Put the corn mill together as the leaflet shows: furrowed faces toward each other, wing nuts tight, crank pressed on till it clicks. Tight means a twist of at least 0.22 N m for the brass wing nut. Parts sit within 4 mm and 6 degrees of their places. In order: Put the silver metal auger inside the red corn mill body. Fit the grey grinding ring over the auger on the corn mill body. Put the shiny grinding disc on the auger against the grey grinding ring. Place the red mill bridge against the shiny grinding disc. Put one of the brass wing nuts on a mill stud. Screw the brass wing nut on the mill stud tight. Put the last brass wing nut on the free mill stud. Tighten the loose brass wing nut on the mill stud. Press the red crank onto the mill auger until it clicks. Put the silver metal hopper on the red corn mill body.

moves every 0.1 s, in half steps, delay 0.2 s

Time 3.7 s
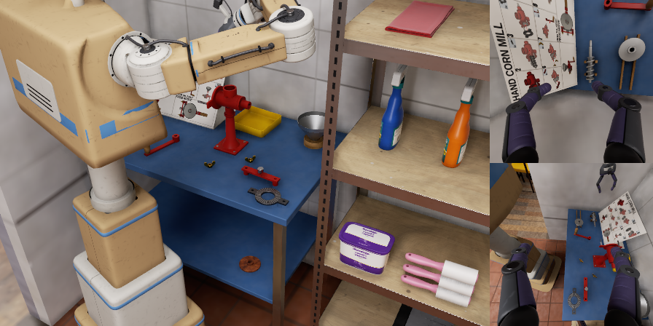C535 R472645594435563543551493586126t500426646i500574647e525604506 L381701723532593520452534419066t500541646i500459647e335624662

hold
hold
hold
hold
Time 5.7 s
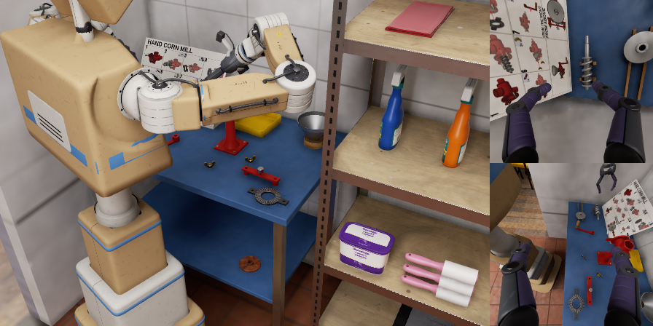C535 R472669594435563543551493586126t500426646i500574647e525635509 L381725723532593520452534419066t500541646i500459647e335649661

R498534496e499542508 L500530496e508540503
R498536496e499544508 L500534496e508542503
R500540496e497550510 L501538494e508546503
R500536498e497546510 L501534494e508544501
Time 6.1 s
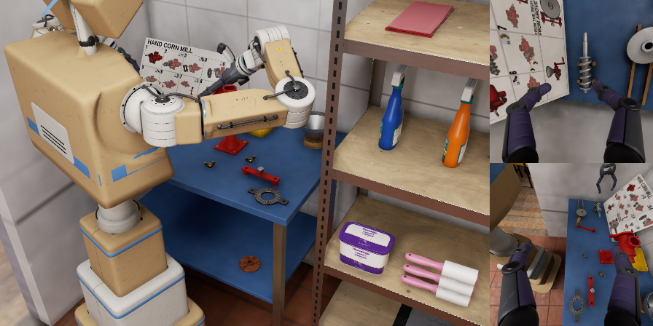C535 R472678594435563543551493586126t500426646i500574647e525645510 L381733723532593520452534419066t500541646i500459647e336658661

R498532496e497540508 L500530496e508538503
R498532496e499542508 L498532496e508540503
R498536496e497546510 L498534496e506544503
R500536496e497550512 L498534496e506546503
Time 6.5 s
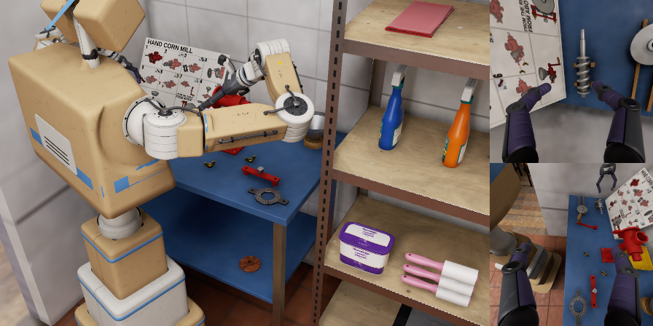C535 R473686594435563543551493586126t500426646i500574647e525655511 L381741723532593520452534419066t500541646i500459647e336667661

R500530496e497548512 L500528496e506544503
R498520496e497536512 L500520496e508536503
R498508496e497522512 L500506496e508520503
hold
